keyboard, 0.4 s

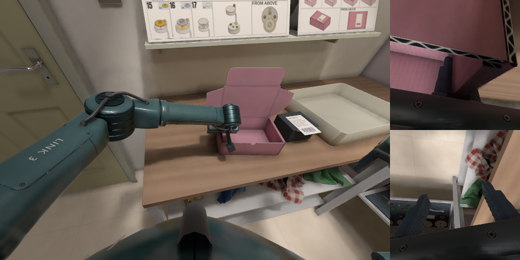R 444 320 171, 18 98 11, -54 1 84, 76. L 101 433 457, 0 82 57, -100 -1 1, 9. Base. Head 0 43. Camera 466, 0 68 73, 100 0 0

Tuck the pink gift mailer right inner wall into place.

R> d16 s30 e8 L> d5 r1 w1 z19
